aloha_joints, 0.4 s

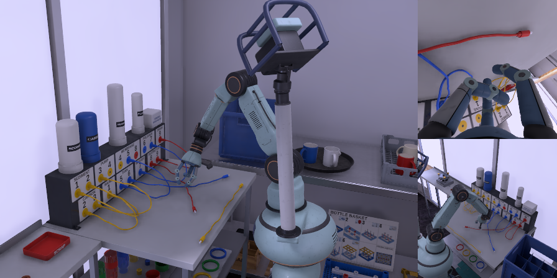R joints 22 24 115 49 51 -154, 429 -31 77, 14 54 -83, -11 84 53, 29, tips 0 28 103, 17 9 147, -17 9 147. Torso joints 286. Base. Camera -283 1545 889, 33 -88 -33, -93 -36 2
[0.387, 0.427, 2.013, 0.862, 0.892, -2.694, 0.20, 0.000, 0.028, 0.103, 0.017, 0.009, 0.147, -0.017, 0.009, 0.147, 0.286, 0.000, 0.000, 0.000]

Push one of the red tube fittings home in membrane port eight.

[0.187, 0.416, 2.046, 0.553, 0.932, -2.644, 0.20, 0.000, 0.028, 0.102, 0.017, 0.009, 0.147, -0.017, 0.009, 0.147, 0.286, 0.000, 0.000, 0.000]
